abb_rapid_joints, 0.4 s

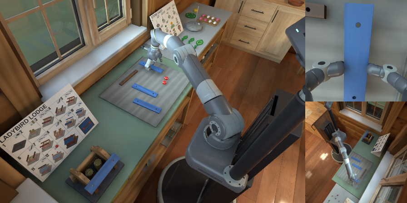R joints 31 68 -12 43 -4 77 25, 706 -438 50, 12 1 -99, 2 -100 -1, 35, tips 0 -30 158, 30 106 171, 0 28 160, -30 111 168. Torso joints 729. Base. Camera 104 614 1025, 31 -58 -75, -85 -52 4
MoveAbsJ [31.2,67.8,-12.1,43.2,-4.3,76.7,25.0], vmax, fine, tool0;
g_MoveTo 34.6;
Set_thumb [0.0,-30.4,157.8];
Set_index [30.3,105.6,170.5];
Set_middle [0.0,27.6,160.0];
Set_ring [-30.3,111.2,167.8];
Set_torso [729.0];
Set_base [0.0,0.0,0.0];

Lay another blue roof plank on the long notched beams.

MoveAbsJ [22.4,54.7,-11.8,63.2,-5.9,72.1,24.6], vmax, fine, tool0;
g_MoveTo 19.5;
Set_thumb [0.0,-23.4,155.8];
Set_index [30.3,96.5,175.4];
Set_middle [0.0,17.6,156.0];
Set_ring [-30.3,101.5,173.1];
